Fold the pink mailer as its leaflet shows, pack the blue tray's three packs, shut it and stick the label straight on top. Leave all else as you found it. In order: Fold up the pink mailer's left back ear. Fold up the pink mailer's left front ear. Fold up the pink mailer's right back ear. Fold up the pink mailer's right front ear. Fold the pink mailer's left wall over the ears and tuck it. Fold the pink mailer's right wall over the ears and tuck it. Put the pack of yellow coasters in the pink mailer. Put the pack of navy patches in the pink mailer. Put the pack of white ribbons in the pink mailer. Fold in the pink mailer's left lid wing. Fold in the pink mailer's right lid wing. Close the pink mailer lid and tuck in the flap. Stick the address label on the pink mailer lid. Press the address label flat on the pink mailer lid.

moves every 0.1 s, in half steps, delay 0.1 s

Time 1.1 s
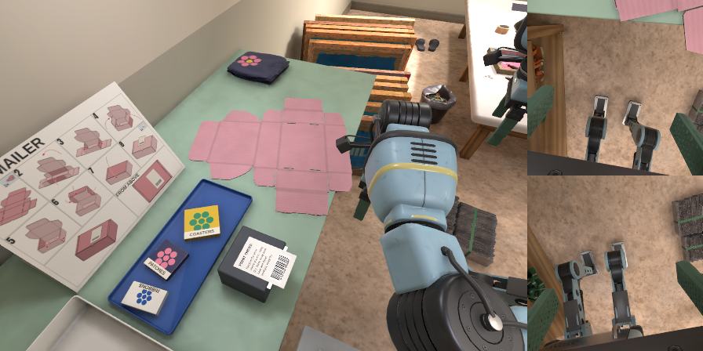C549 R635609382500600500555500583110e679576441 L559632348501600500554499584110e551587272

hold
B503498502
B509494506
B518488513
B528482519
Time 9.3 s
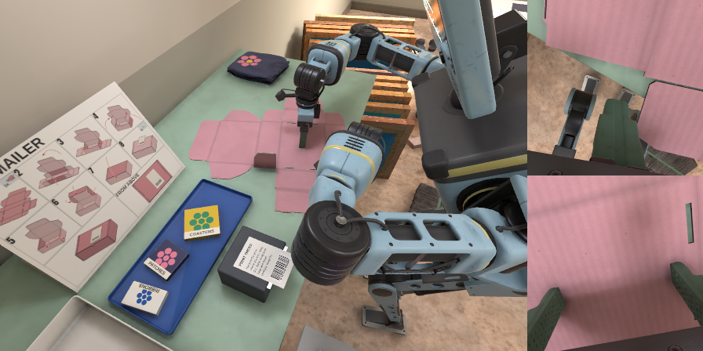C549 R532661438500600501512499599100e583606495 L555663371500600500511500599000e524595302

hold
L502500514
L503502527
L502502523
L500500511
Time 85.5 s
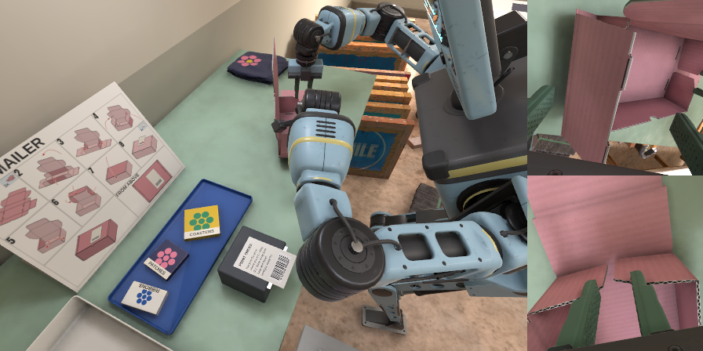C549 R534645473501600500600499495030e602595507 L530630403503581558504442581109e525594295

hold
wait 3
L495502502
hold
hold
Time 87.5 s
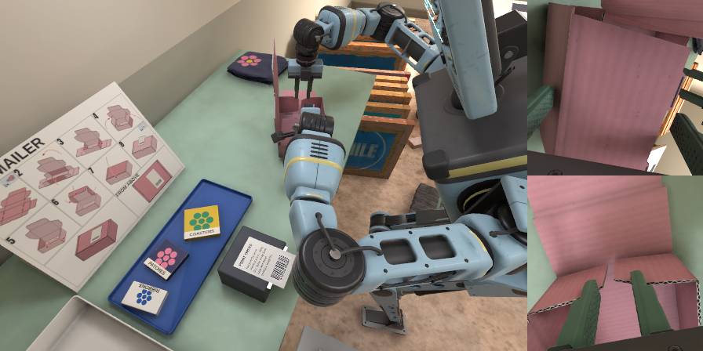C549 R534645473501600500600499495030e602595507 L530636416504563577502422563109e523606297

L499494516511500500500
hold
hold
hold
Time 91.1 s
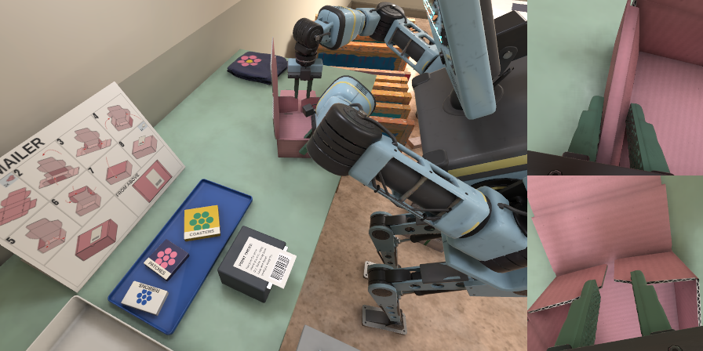C549 R534644473501600499600499495030e602595507 L529655414451587504505498600022e534581343

hold
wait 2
L494504492
L494502492
L494500492
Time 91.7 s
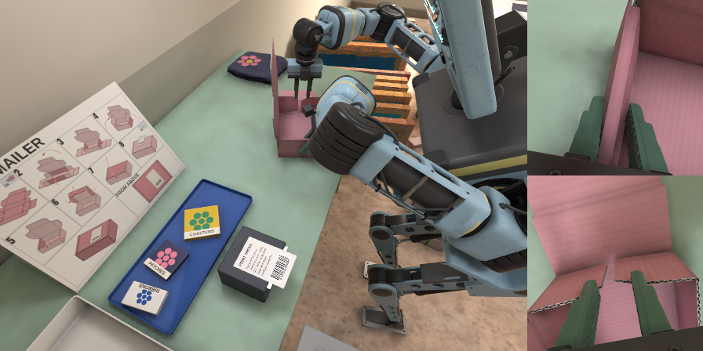C549 R534644473501600499600499495030e602595506 L529655414451587504505498600021e534580343

hold
L494504492
L494506492
L494508492
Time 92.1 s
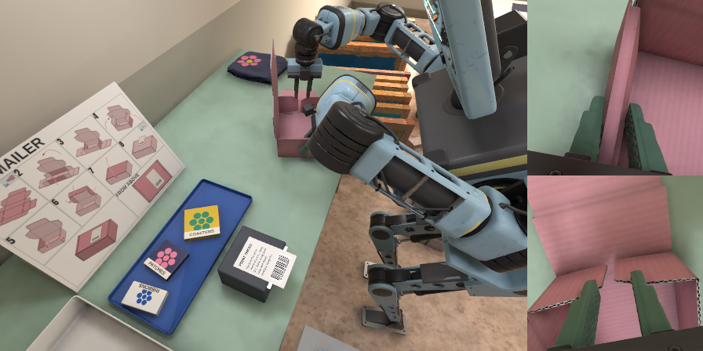C549 R534644473501600499600499495030e602595506 L529654414451587504505498600021e534580343

hold
hold
L494504492
L494504492496498500500
L494506492502498499500
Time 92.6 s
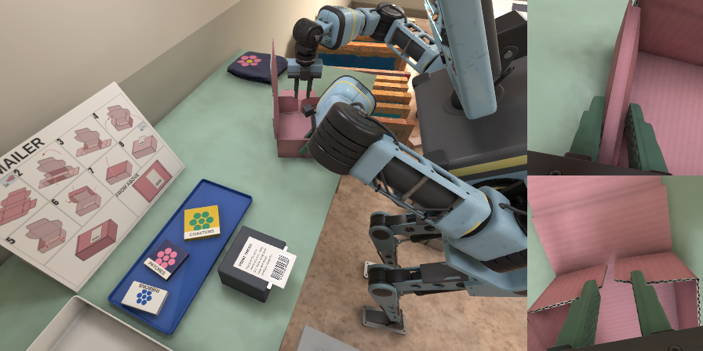C549 R534644473501600499600499495030e602595506 L529655414451587504505498600021e534580343

L493506494509498500500
L494504496514500498490
L494504496514500498491
L495504498510498498491
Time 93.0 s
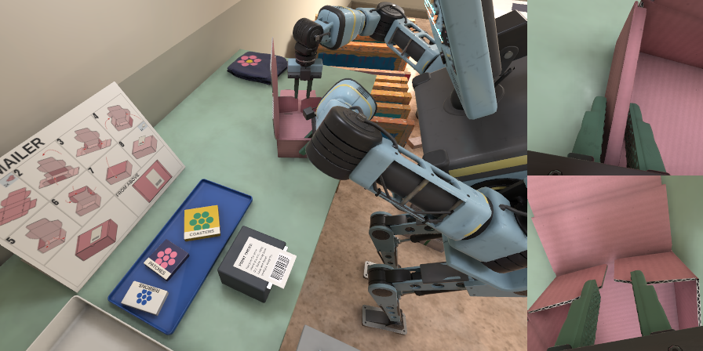C549 R534644473501600499600499495030e602595506 L529655413451586510505491599018e532581339

L496504500506498499492
L496504500504500498492
L496504500504500498492
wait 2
L497504499496500500500
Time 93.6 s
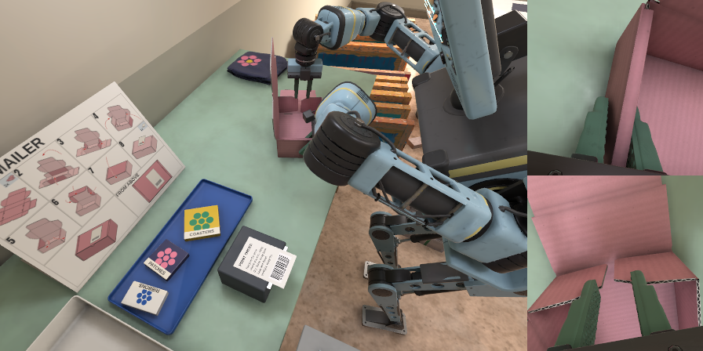C549 R534644473501600499600499495030e602595506 L529655413451586513504487599015e532581337

L497504497487500500500e510492517
L495504498480500500500
L495504498480500500500
L497506497487500500500
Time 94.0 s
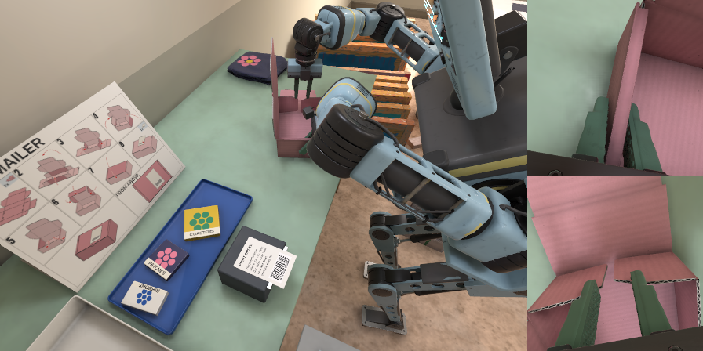C549 R534644473501600499600499495030e602595506 L529655413450587506504496600014e533580341

hold
hold
L497506497497500499500
L497504497502500499500
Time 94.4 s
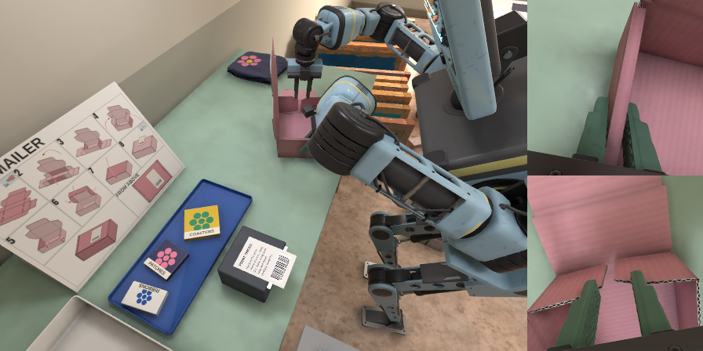C549 R534644473501600499600499495030e602595506 L529654413450587504504498600014e534580342

hold
L497504497502500499494
L496506500497500499494
L496506500493500499495
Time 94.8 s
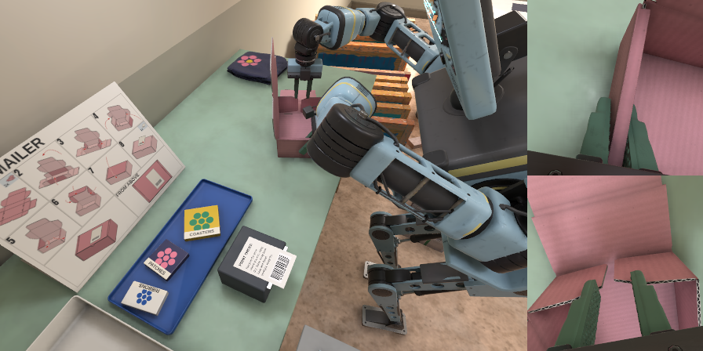C549 R534644473501600499600499495030e602595506 L529654412450587505504497600010e533580341

L496506500497500499495
L496506500499500498500
hold
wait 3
L496512502499500498506
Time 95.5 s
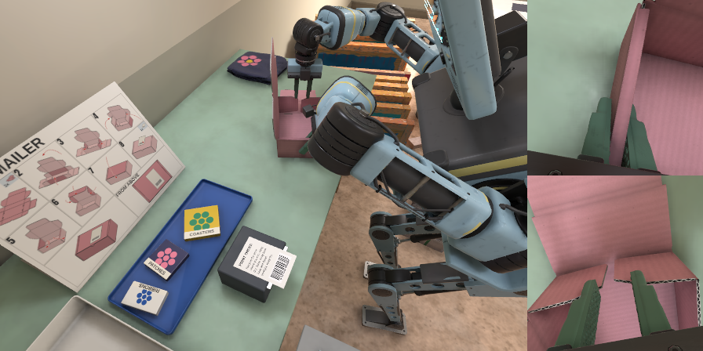C549 R534644473501600499600499495030e602595506 L529655412450587503504499600009e534580342

L496522502
L496534500
L496540500499500498504
L496536500
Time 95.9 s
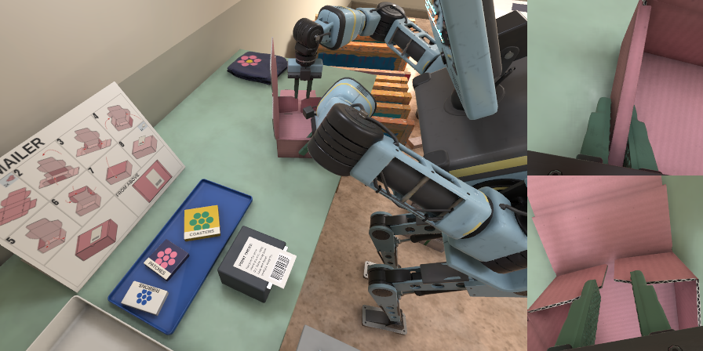C549 R534644473500600500600500495030e602595506 L529656412449586503504499600010e534581342

L496530502
L496530502
L496532502
L496534502
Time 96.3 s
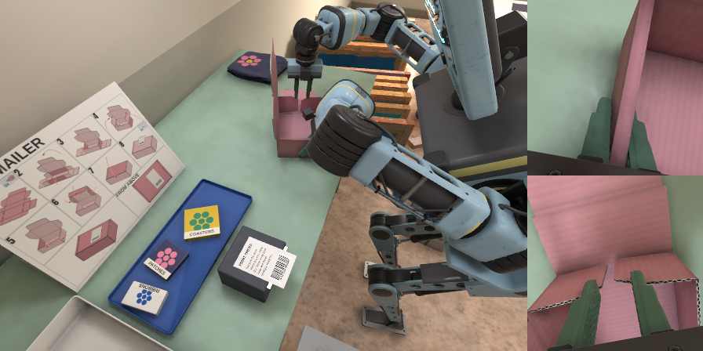C549 R534644473500600500600500495030e602595506 L529657412450586502504500600009e533582343

hold
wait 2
L496532502502500499506
L496536502
L496540502
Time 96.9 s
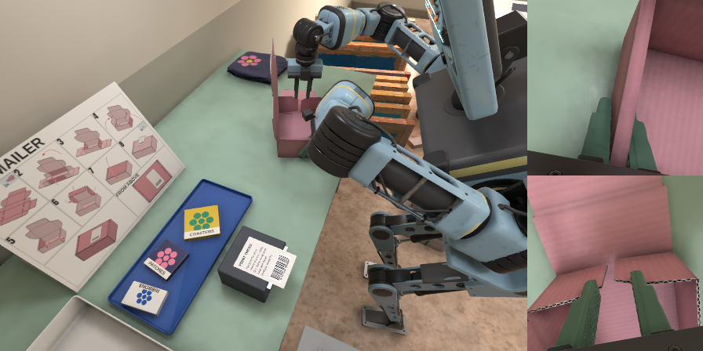C549 R534644473500600500600500495030e602595506 L529658412450587503504499600009e533582343

hold
L494538501
L494540501
hold
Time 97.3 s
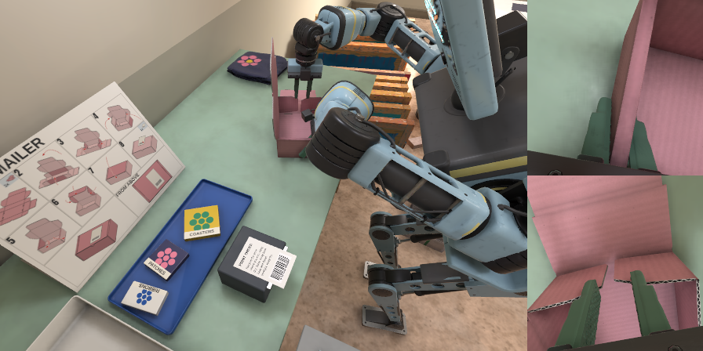C549 R534644473500600500600500495030e602595506 L529658412452587503504499600009e533583343

hold
hold
hold
L492536501
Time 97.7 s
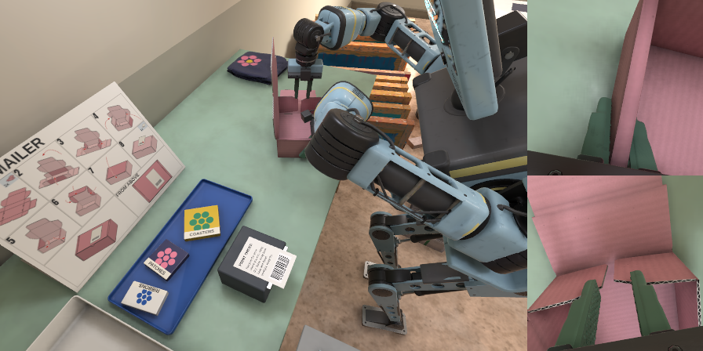C549 R534645473500600500600500495030e602595507 L530659412453588503504499600009e533583342

hold
hold
R496484506500500500521 L492520501498502505500
R497450508501496502470 L488508497
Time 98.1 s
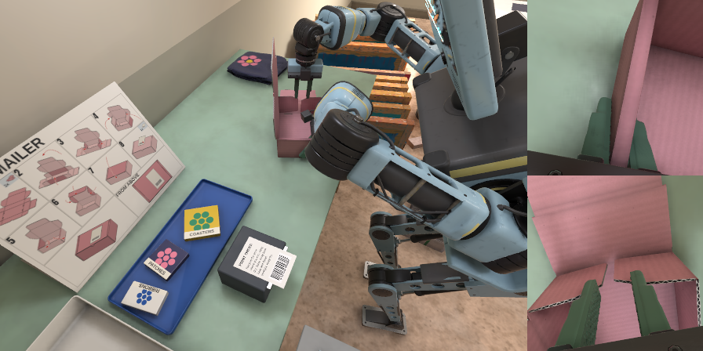C549 R534644473501600500600499495029e602595506 L530659412453588503504499600009e533583342

R500452509502476504500e505478498 L474504477499506507500
R507484510501454502500e511494504 L466504454501508506500
R509506511500442500500e512506508 L463508442500512504500
R509512511500440500500e512508508 L463508442499514503500
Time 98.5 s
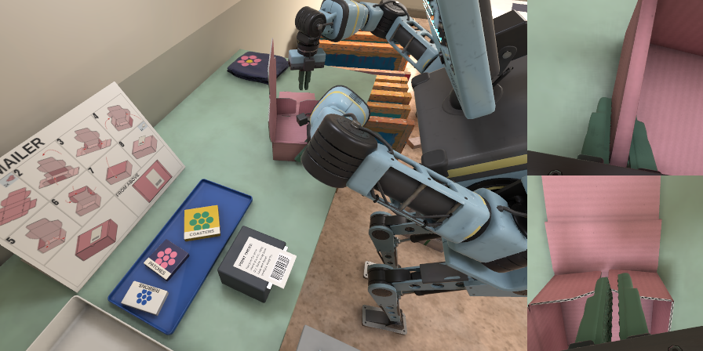C549 R535637475500600500598500518001e604592507 L525658406452588504509500600009e531582337

R509512511500440500500 L464508440499514503500
R509510511500442500500 L464508440499512503500
R509510511501442502500 L465508441499512503500e492498429
R510512513500440500500 L465508441500514504500e496498429
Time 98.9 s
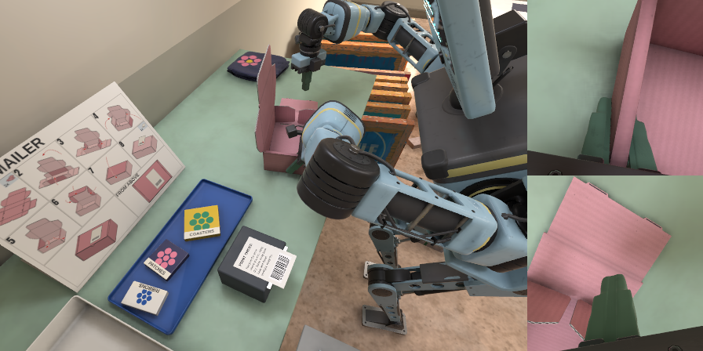C549 R537640477500600500581500559000e606595508 L518658394453588509517500598009e528581321

R510512513500440500500 L464508440500514504500e497504427
R508510512500440500500 L465508443499512503500e499506430
R509510511502442499500 L477510464e500504456
R509516511502446499500 L492512486
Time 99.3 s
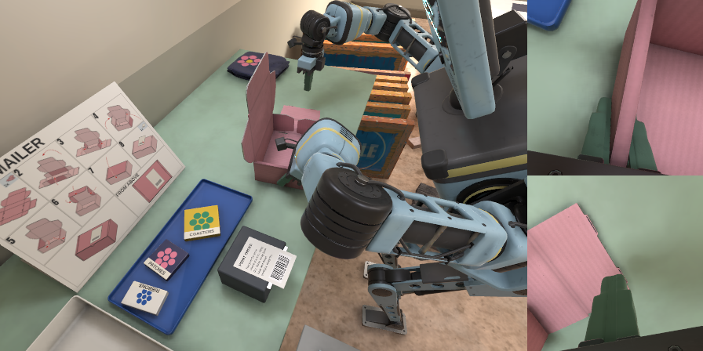C549 R539642480500600500552500586000e609597510 L512658383453588512525500597009e528581306

R505540506500466500500 L498522496
R501566502 L498532496
R498578501500498500500e505522506 L498534496
R498576501
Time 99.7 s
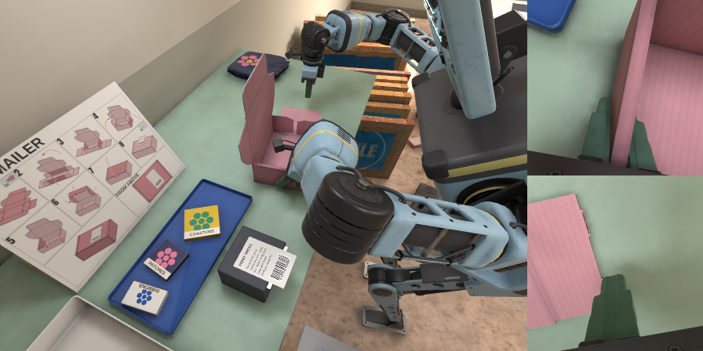C549 R541652481500600500528500596000e611601511 L511659382455589512526500597009e528581304

R497554499 L498532496501502508500
R497532499
R497514499
hold
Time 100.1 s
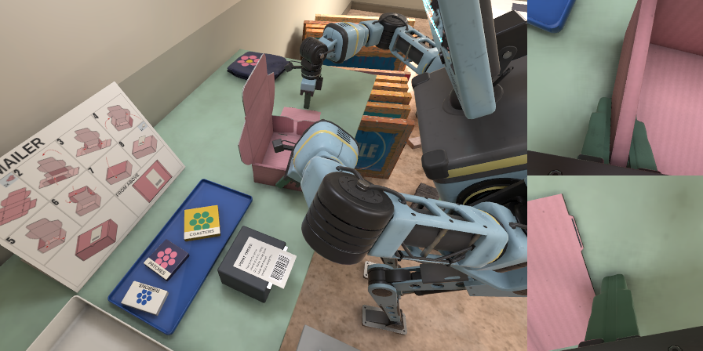C549 R541662481500600500527500596000e611604512 L511659382455589512526500597009e527582304

hold
R491506491
R485506481
R486506478
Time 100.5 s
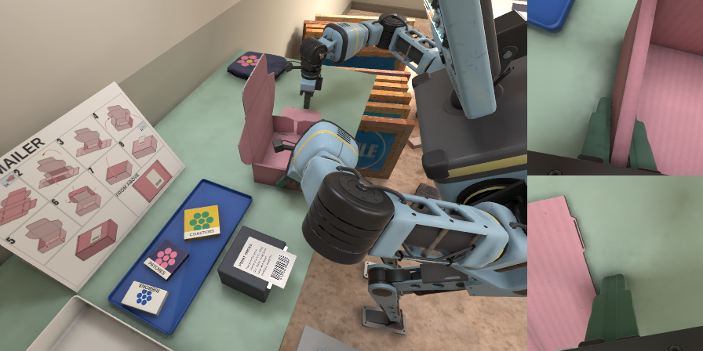C549 R541662481500600501528499596000e611604512 L511659382455588512526500596009e527582304

R492504486
R495500494495500502500
R495494494488500503500
R495486494475500507500
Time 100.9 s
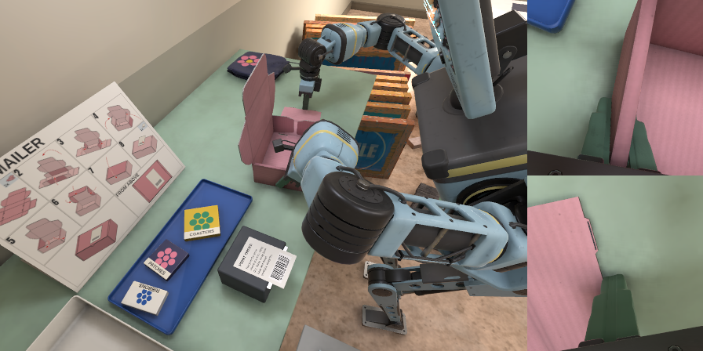C549 R539662479500600500527500596000e609604511 L511659382455588512526500596009e527582304

R496478491459500512500
R495476489449500514500
R493476485448500515500
R493478484448500515500e540514510
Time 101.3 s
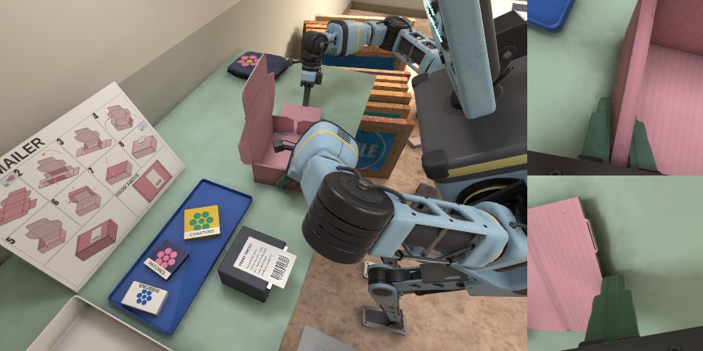C549 R539657478492595470526531591000e616607514 L511659382455588512526500597009e527582304

R493480479449500514500
R492484477457500513500
R491492476467500510500
R489496470480498505500
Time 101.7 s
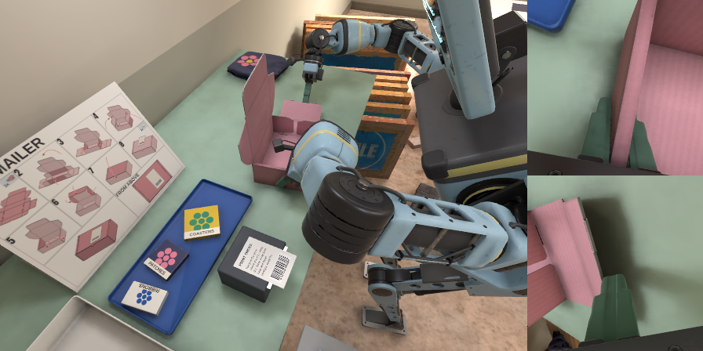C549 R538654475482579441522561576000e623610515 L511659382455588512526500597009e527582304

R490498474490500502500
R493498484
hold
hold
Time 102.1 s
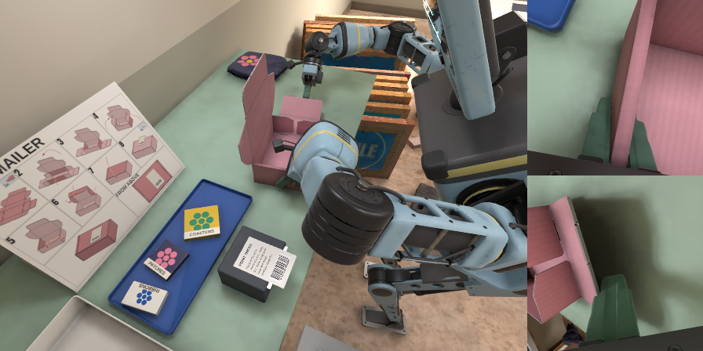C549 R537653471481574436520567572000e623612515 L511659382455588512526500597009e528582304

hold
R488474483496498500500
R481446467492498501500
R479436454492500501500
R481442449492500501514e478482495
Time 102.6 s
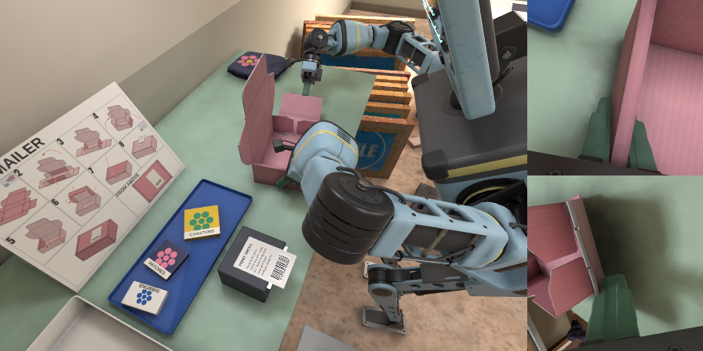C549 R535648467481572434519569570000e621611515 L511659382455588512526500597009e528582304

R483468448e475486494
R484496450498500501532e482494495
R485514456
R486518460498500501524
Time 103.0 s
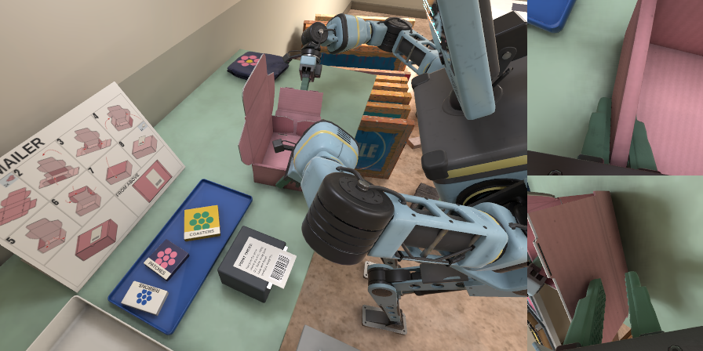C549 R532640458481570431519571567021e616608514 L511659382455588512526500597009e527582304

R488520464
R489516466500500500508
R486510465
R487506466
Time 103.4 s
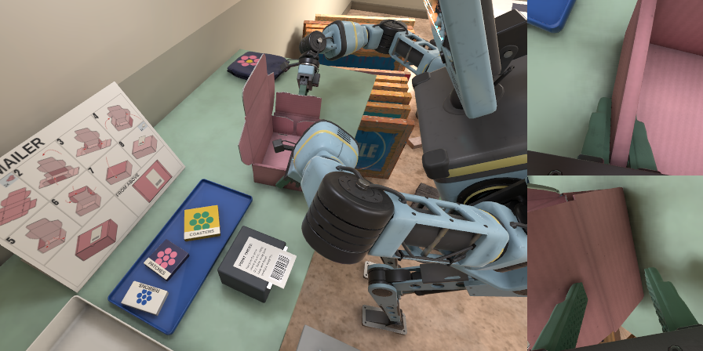C549 R530643449480569431518572567055e612610512 L511659382455588512526500597009e527581304

R492504477
hold
hold
hold
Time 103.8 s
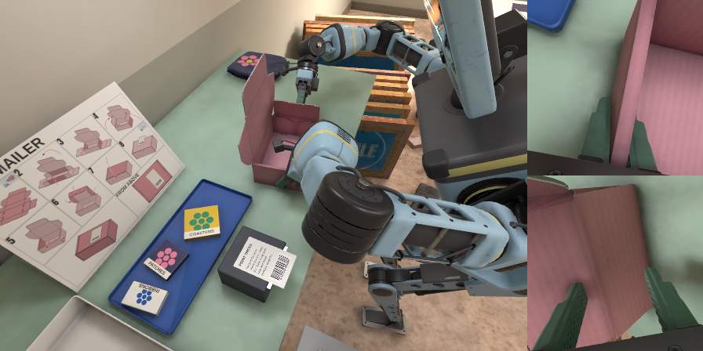C549 R528644444480569431518572567055e610610511 L511659382455588512526500597009e527581304

R493496479499500498505
R487490462499500498509
R485490458512498497500e465476485
R488498464527498492500e452456476
